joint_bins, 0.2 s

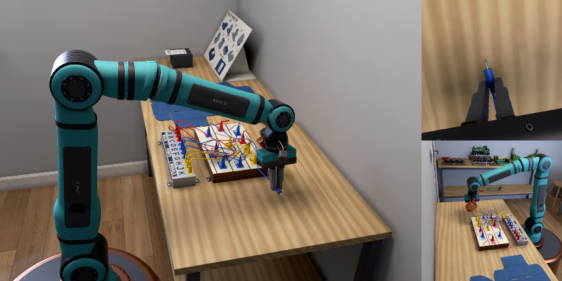R joints 12 2 109 -12 68 -90, 639 -165 854, -2 -19 -98, -99 13 0, 11. Camera 20 -981 1604, 37 78 -51, 90 -43 1

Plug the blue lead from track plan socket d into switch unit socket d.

122 126 111 129 148 130 0
